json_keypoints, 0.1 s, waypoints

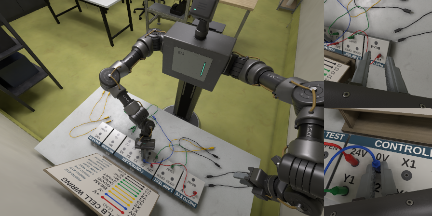R 644 -22 74, 65 28 -70, 39 -92 0, 11. L 578 394 330, -11 -38 -92, 12 91 -40, 26. Base. Camera 787 137 946, -49 -22 -84, -45 89 3
{"right": {"points": [565.5, -55.4, 158.0, 637.9, -7.9, 73.5, 650.0, -36.4, 73.5]}, "left": {"points": [591.3, 440.0, 440.2, 580.5, 414.8, 321.2, 575.0, 373.3, 339.2]}, "base": [0.0, 0.0, 0.000]}

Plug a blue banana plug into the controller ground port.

{"right": {"points": [567.2, -55.0, 143.4, 640.3, -12.8, 57.5, 648.2, -31.2, 57.5]}, "left": {"points": [594.4, 440.4, 438.5, 583.2, 415.1, 319.5, 577.4, 373.7, 337.6]}}
